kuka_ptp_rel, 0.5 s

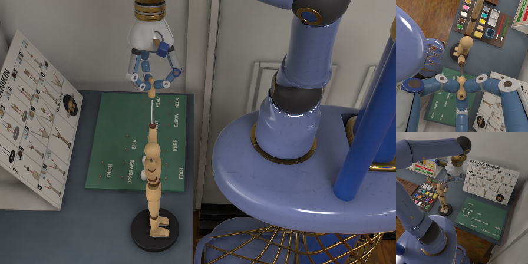R joints -87 23 -113 116 38 86 -24, 372 35 423, -1 32 -95, 98 -19 -8, 8, tips 0 -13 132, 10 6 132, -11 6 132. Torso joints 590. Base. Camera 315 808 1160, -4 -66 -75, -100 1 5

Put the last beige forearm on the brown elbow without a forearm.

PTP_REL {A1 0.64, A2 0.43, A3 3.95, A4 4.67, A5 2.15, A6 -5.41, A7 -0.90}
GRIP(0.0)
